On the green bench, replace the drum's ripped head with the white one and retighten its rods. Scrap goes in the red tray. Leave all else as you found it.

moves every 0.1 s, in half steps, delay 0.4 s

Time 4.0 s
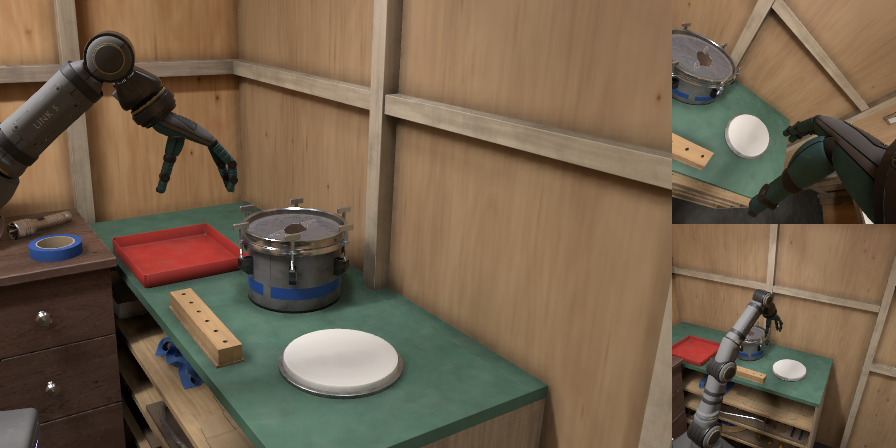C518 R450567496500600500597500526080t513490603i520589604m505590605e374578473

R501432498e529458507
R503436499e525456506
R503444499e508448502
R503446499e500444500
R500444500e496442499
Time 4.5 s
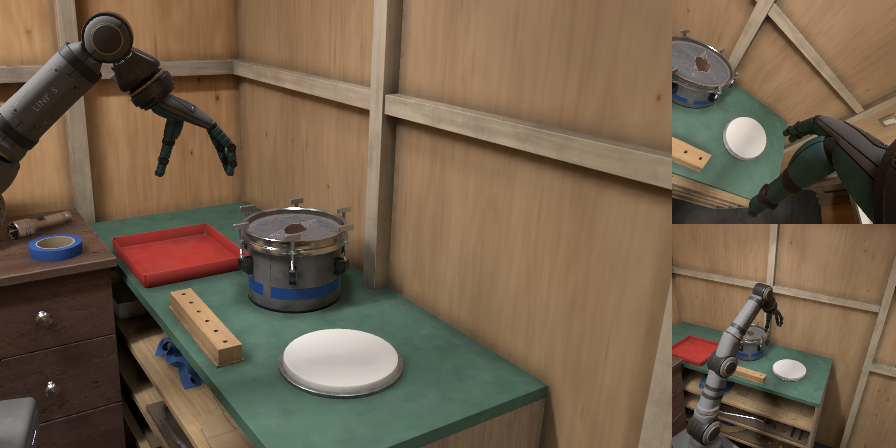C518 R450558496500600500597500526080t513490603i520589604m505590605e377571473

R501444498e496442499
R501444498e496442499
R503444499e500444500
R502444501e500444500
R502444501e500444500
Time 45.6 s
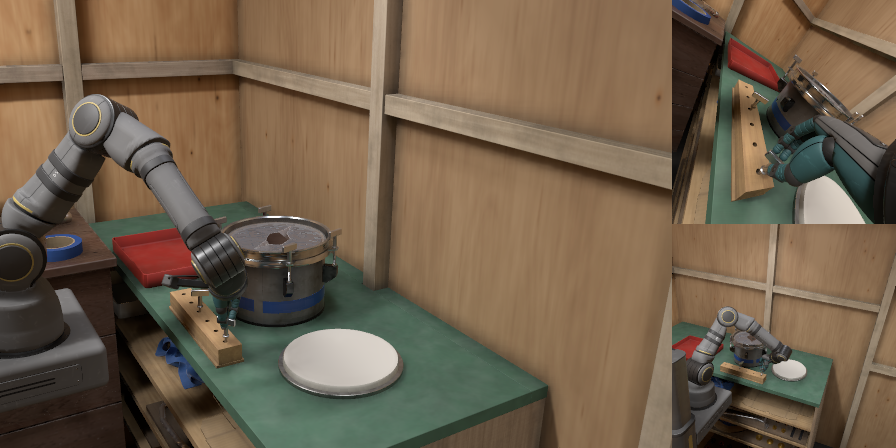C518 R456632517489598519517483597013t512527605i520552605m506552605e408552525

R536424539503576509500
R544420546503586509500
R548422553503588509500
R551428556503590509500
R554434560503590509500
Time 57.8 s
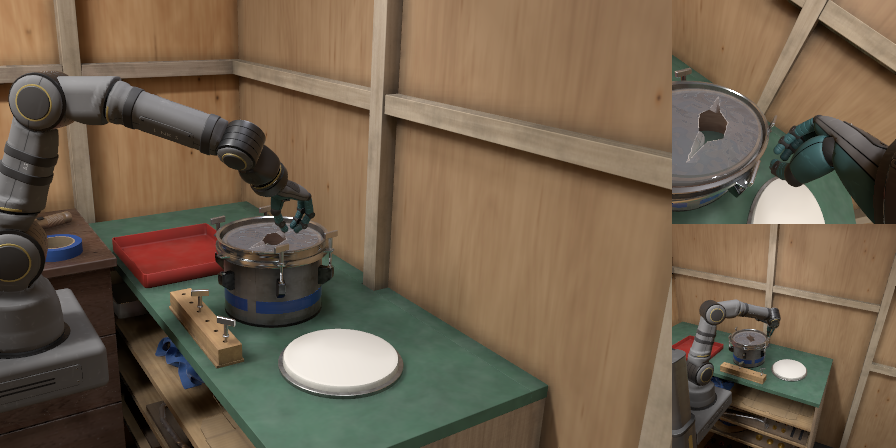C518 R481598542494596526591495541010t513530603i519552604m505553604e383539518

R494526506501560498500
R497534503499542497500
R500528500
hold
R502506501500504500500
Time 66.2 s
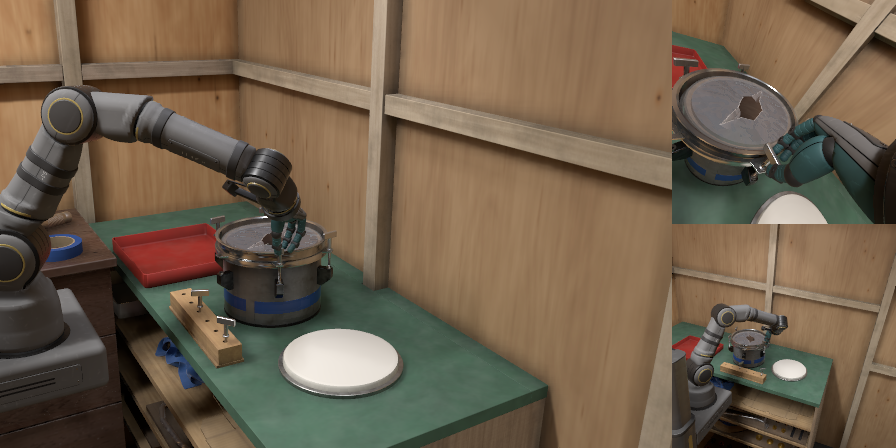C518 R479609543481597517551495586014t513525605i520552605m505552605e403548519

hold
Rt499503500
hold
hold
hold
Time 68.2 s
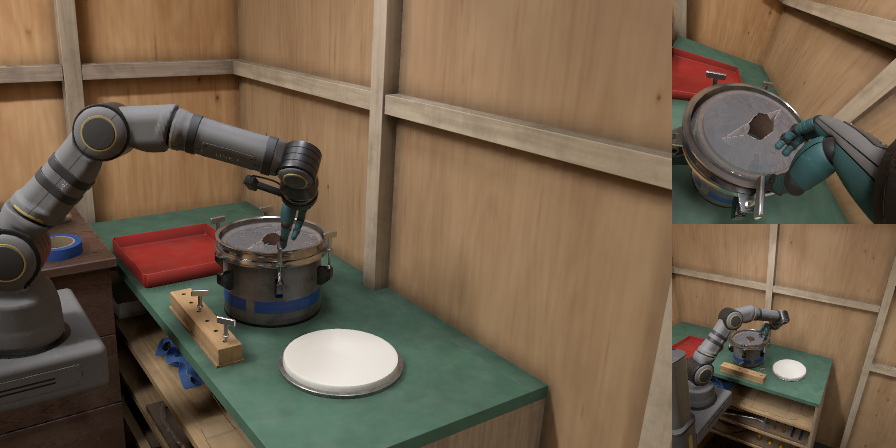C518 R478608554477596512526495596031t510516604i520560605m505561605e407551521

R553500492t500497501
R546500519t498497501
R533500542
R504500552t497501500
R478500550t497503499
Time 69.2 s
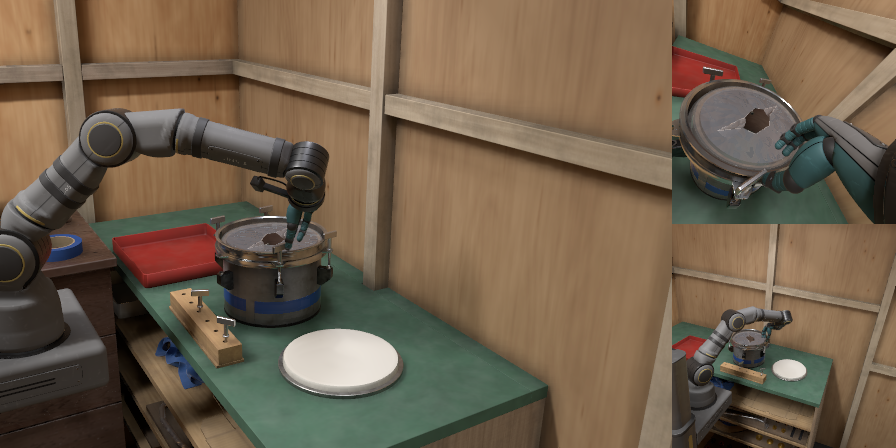C518 R481608553476596512526495597032t511516605i520560605m505561605e410553522

R526500452
R544500474t501496501
R554500501t499496501
R543500529
R524500548t497499500
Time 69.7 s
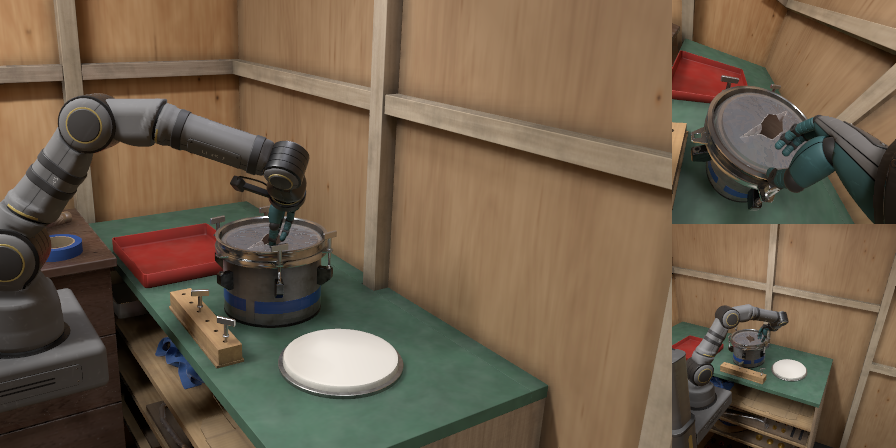C518 R475607548477596512526494596026t514522604i520560605m505561605e407550519

R496500551
R471500545t498502499
R455498521t500503499
R447498495t501504499
R460498468t502503500
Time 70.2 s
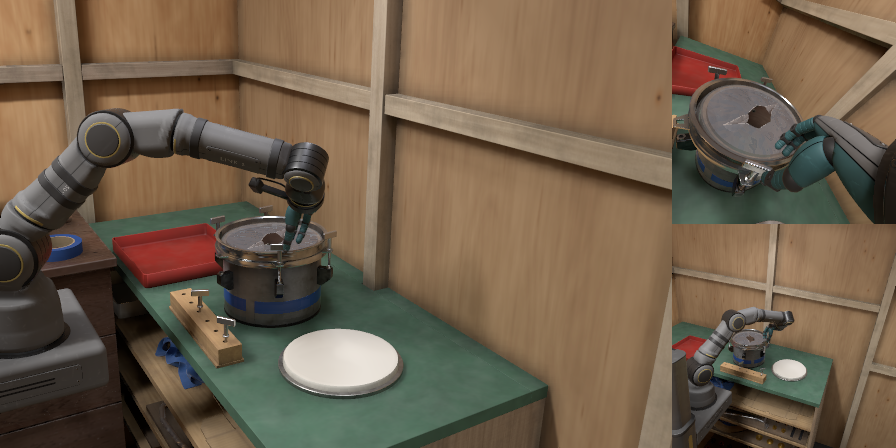C518 R483608550476596512526495597033t513515605i520560605m505561605e413555521

R478498451
R508500448t502499501
R533500456t502497501e530522497
R548500482t500496501
R554500509t499496500
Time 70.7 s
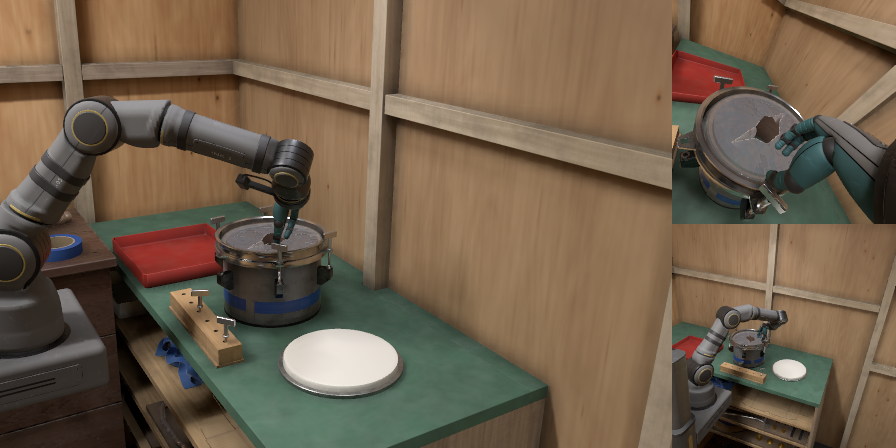C518 R475607552477597512526494596027t511521604i520560605m505561605e405549520

R539500536t497497500
R518500550
R488498551t497502499
R464498539
R451498514t500504499
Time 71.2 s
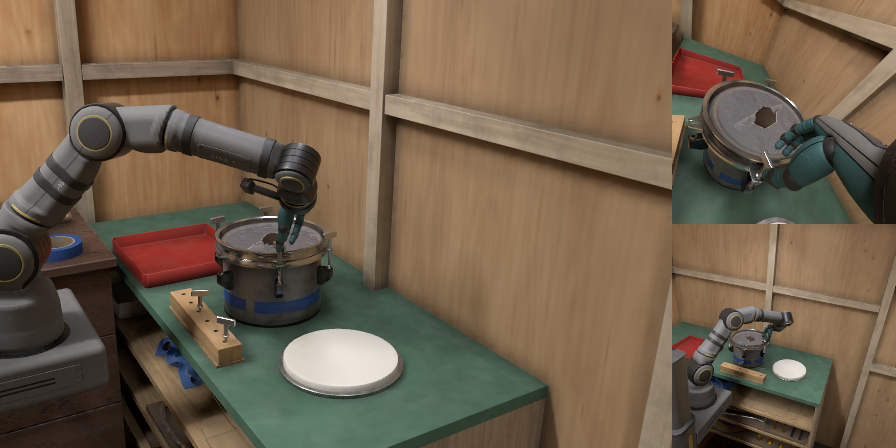C518 R482607547476596512526495596032t515516605i520560605m505561605e412555520

R449498488
R465498464t503503500
R487498450
R513500452t503498501
R536500467
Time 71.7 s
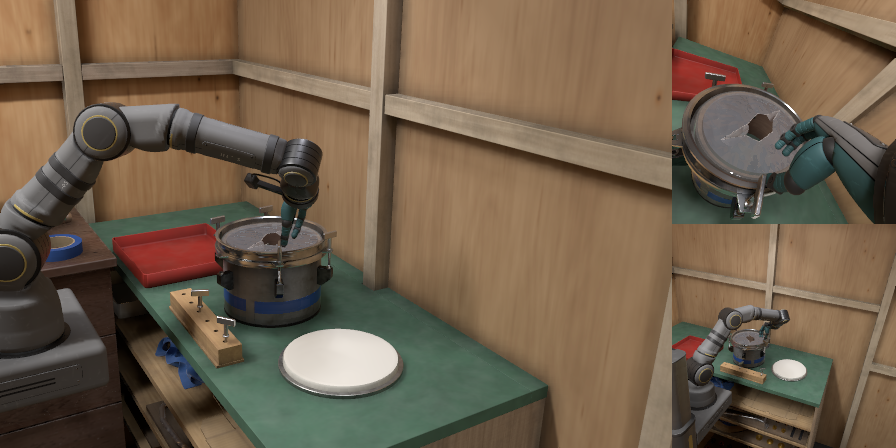C518 R478607554477596512526495596030t510518604i520560605m505561605e407551522

R538502485t500497501
R527500496
Rt499499500
hold
hold
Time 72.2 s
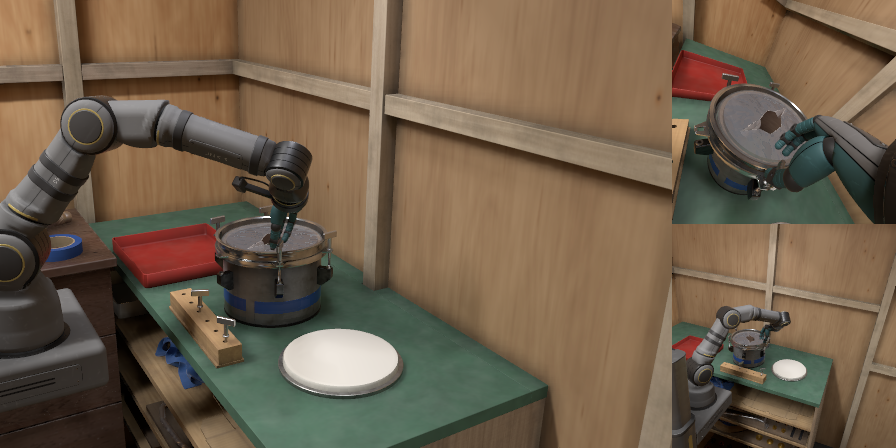C518 R478607546476596512526495596029t514519604i520560605m505561605e409552520

R492502493t500502500i500498500
R483504488t500505500i500494500m500496500
R481504488t500505500
Rt500505500i500494500m500496500
Rt500504500i500494500m500496500
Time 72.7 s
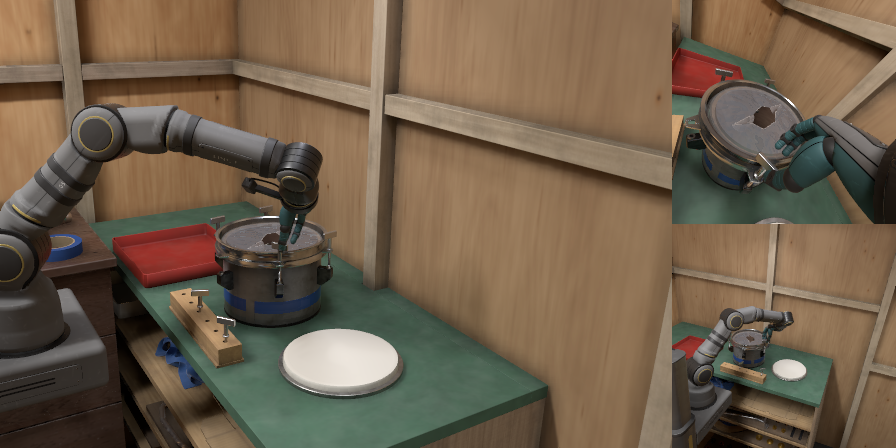C518 R480607546476596512526495596030t513518605i520560605m505561605e410553520

Rt500504500i500494500m500496500
Rt500505500i500494500m500496500
Rt500505500i500494500m500496500
Rt500505500i500494500m500496500
Rt500505500i499494499m500495500
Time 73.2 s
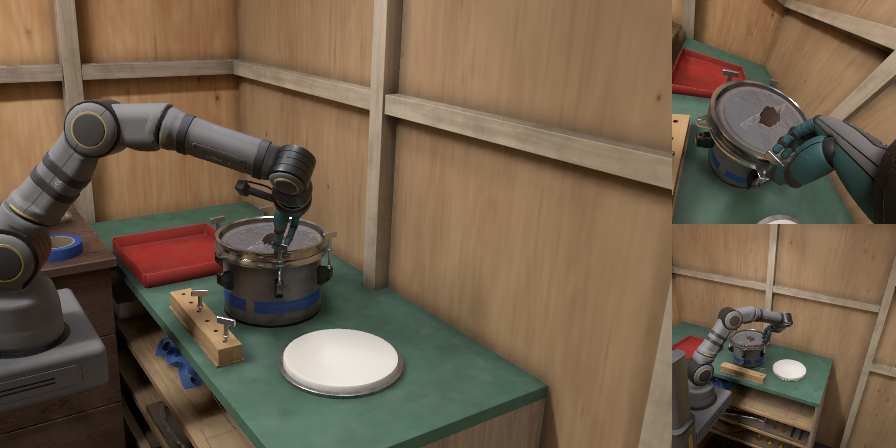C518 R477608544476596512526495596015t513525605i520550606m505555605e408551519

Rt500502500i499497499m500495500
Rt500500499m500495500
Rt500505498i499497499m500500499
Rt501510497i499494498m500499498
Rt501514496i498493498m500498498
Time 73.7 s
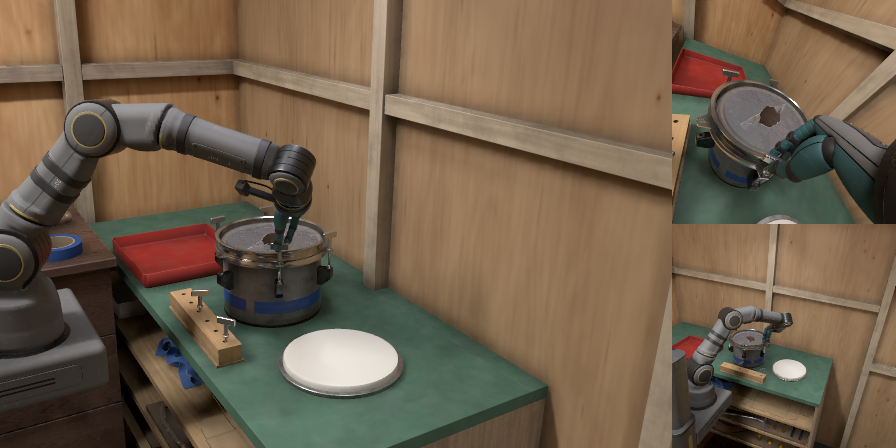C518 R477608544476596512526495596004t513530605i521544606m505548605e408551519

R500498500500496500500m500496498
R501498503500470500500t502511496i498492497
R501494503500444500500i498492497
R501478503500444500500
R502456501
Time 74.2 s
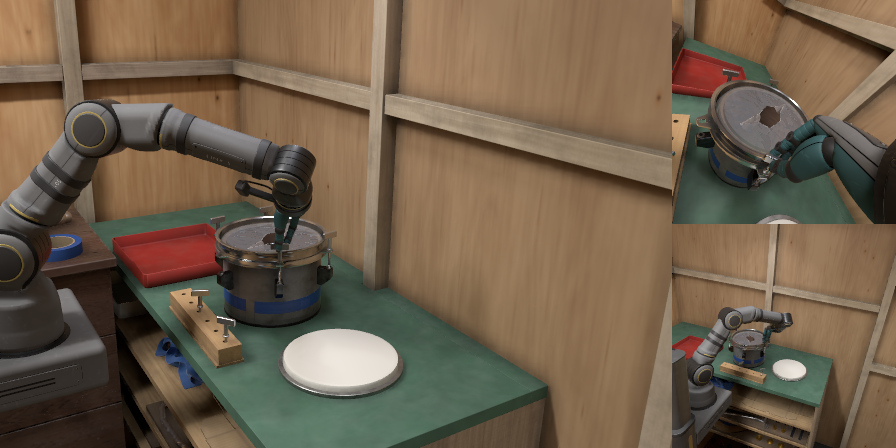C518 R477608544476596512525495597002t512532604i520544606m505548605e408551519

R500432500
R496416499500498500500
R478406495500512500500
R452402491500526500500
R411416482500542500500
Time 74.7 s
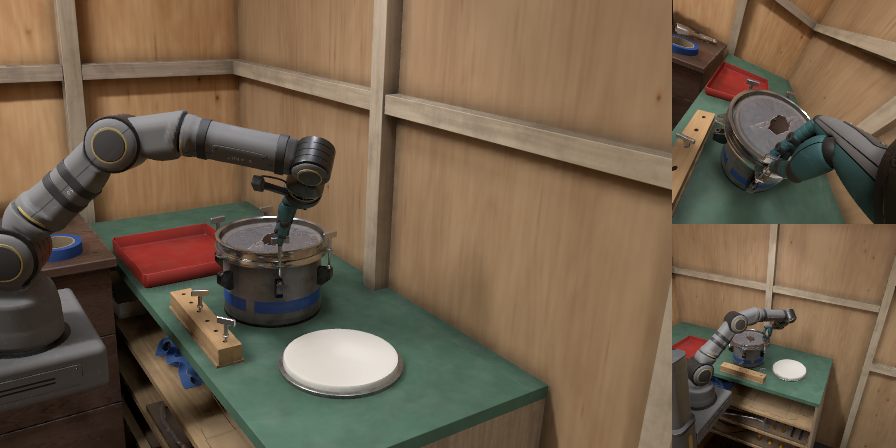C518 R478602544474597505498495600002t512532604i521543606m506548605e415557519

R380444476500552500500
R370506473499554502500
R378566475501548503500
R402618479501540503500
R423646484499532502500
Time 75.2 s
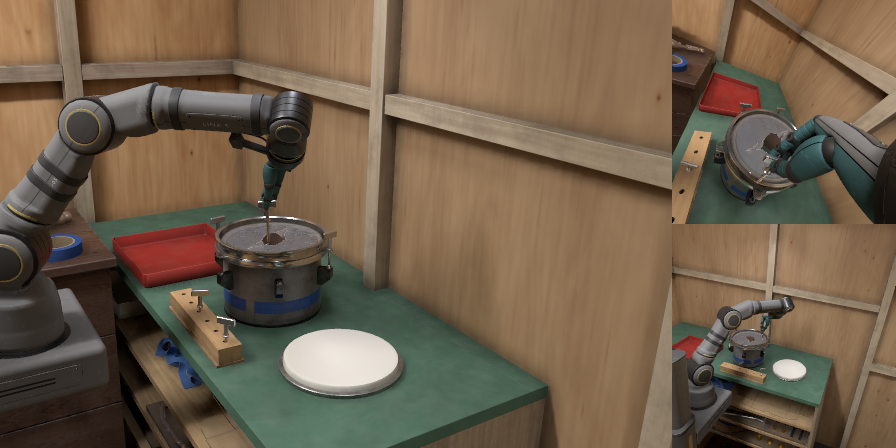C518 R467585542476597509517495598002t512532604i521543606m506548605e399545518

R445650489499526502500
R460640493497520501500t503511496
R477614495
R487586496498508499500
R494552498
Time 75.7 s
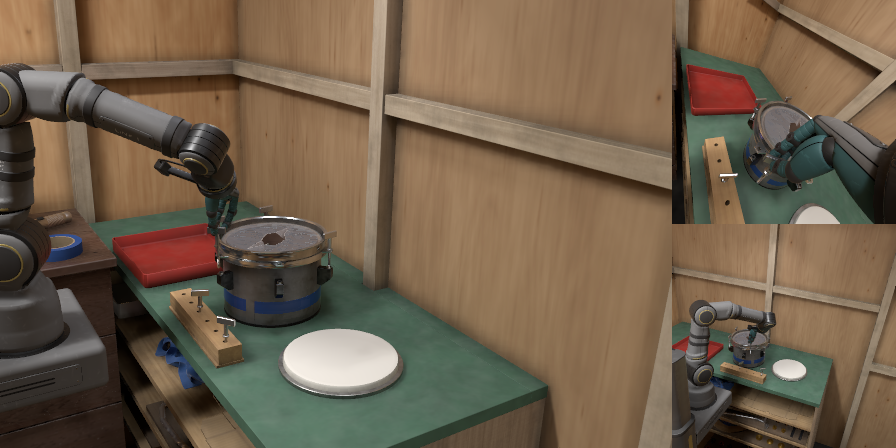C518 R447605539479596516544494590002t512532604i521543606m506548605e375538515

hold
R500508500
hold
hold
R503514499501500503500
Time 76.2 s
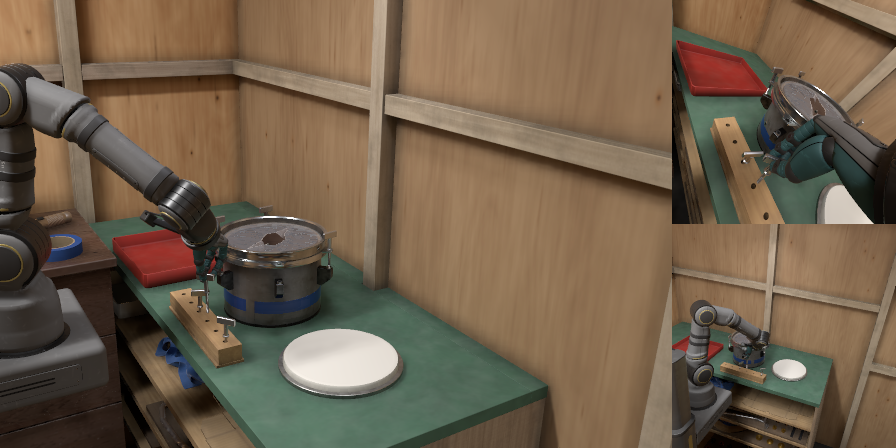C518 R444622538480597517549495587002t512531604i521543606m506548605e377538515

R503528497503500505500
R506540496508500509500t504511497
R507544492511500510500
R507544490514500509500
R507540490514500509500t503509498i498494498m499497499
R504528493511500506500t501503499i499498499m500499499
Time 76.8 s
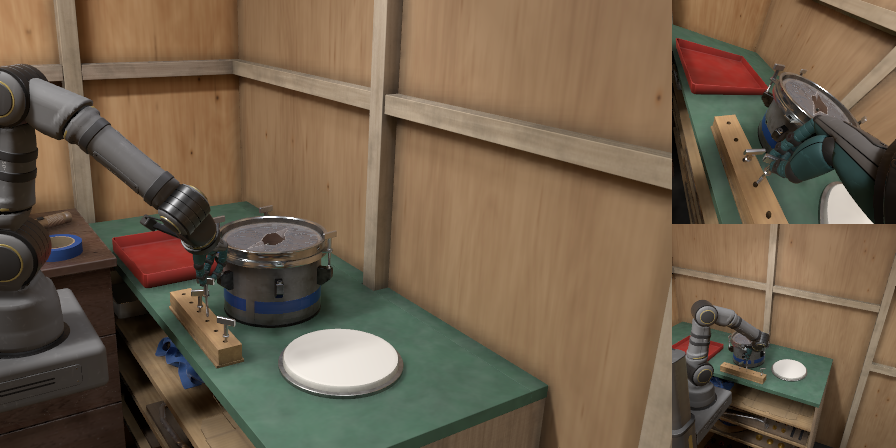C518 R444625538479596518550495587002t512531604i521543606m506548605e380539515

R503514497t500499500i499500500m500501500
Rt500499500i500501500m500502500
Rt500498500i500502500m500502500
Rt500498500i500502500m500503500
Rt500496499i500505499m500504500
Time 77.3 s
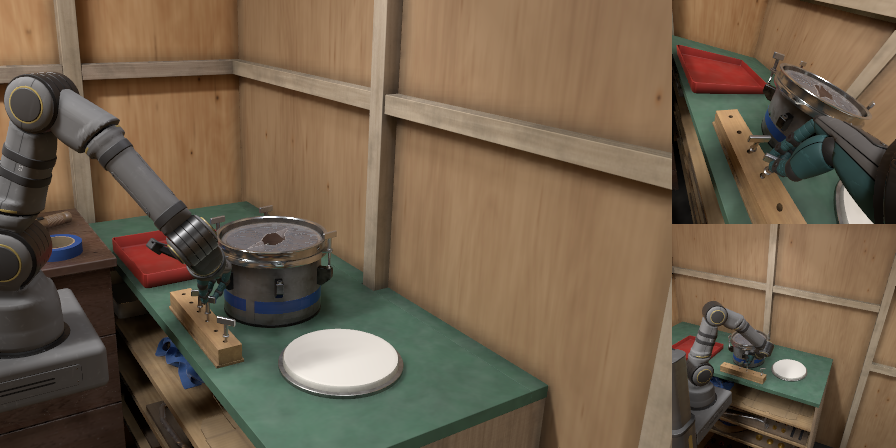C518 R445632536473593526550490586003t513531605i520544606m505548605e390541515

Rt500498499i500507499m500502500
Rt500499500
Ri500503500
hold
Rm500499501
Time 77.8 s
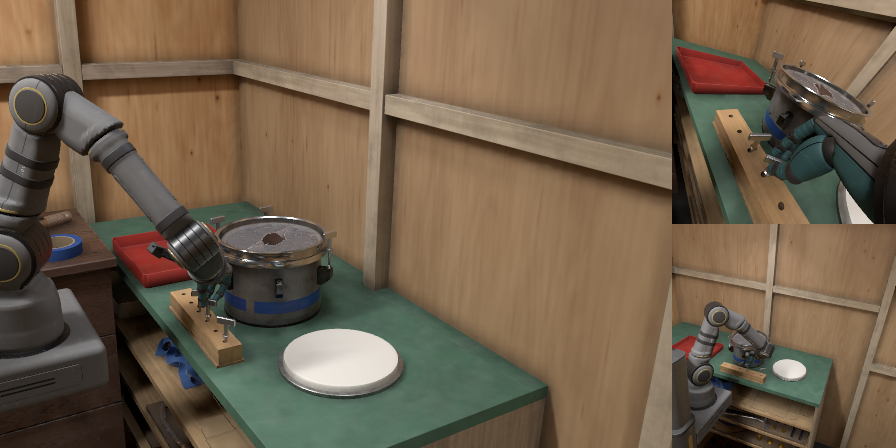C518 R445632536473593527550490586011t513527605i520548606m505553605e390541515

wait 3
R500478500
R497456501499500504500t500499500i500501500m500501500
R484432503489500520500
R466418508477502539500
R454408519459508556500
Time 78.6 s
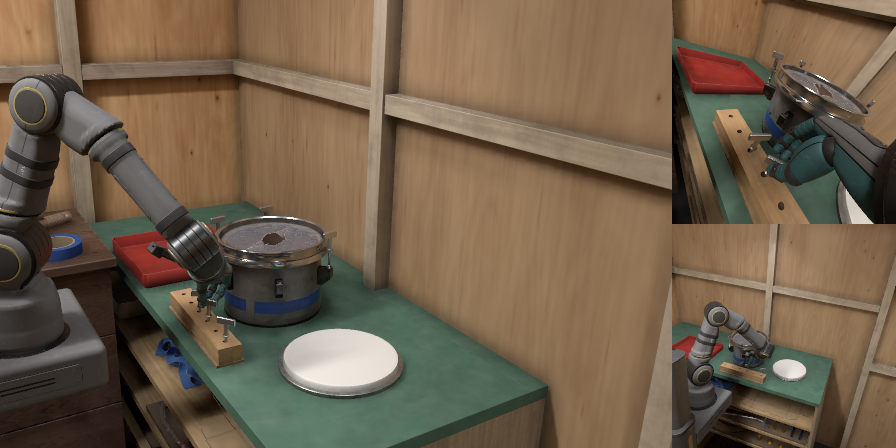C518 R445632536473593526550490586013t513526605i520552605m505552606e390541515

R450402530444516564500
R457404549430526559500
R468412565421534550500
R485424586416544532500
R502434599415552515500
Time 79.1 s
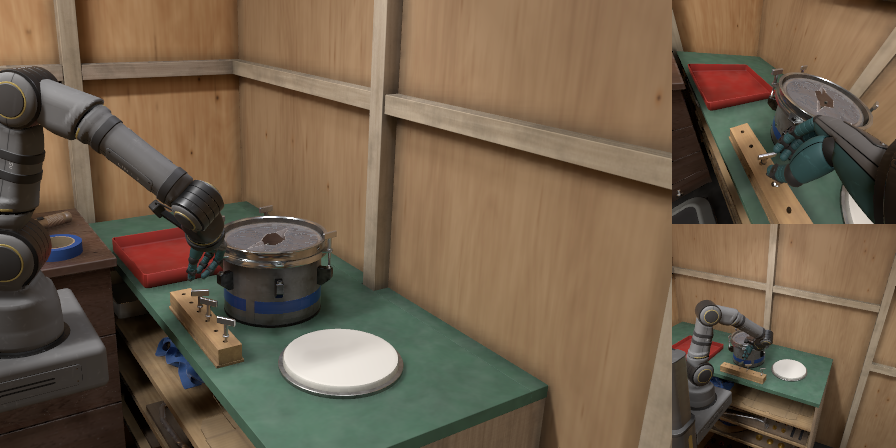C518 R438616538451586512552518584015t513526605i520553605m505553606e379539516

R516446612420560493500
R529456619428564477500
R542466625440566459500
R553476629450568446500
R561486629464568436500
